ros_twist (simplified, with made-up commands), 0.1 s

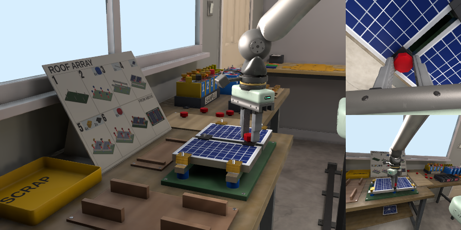R 404 -313 906, 0 0 -100, -63 -78 0, 30. Base. Camera 1302 -129 1197, -88 -39 -26, -40 92 -1

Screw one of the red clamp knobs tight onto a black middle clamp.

twist: {linear: {x: 0.000, y: 0.000, z: 0.000}, angular: {x: 0.00, y: 0.00, z: 0.00}}
gripper: {position: 0.000}
cmd_vel: {linear: {x: 0.000, y: 0.000}, angular: {z: 0.00}}
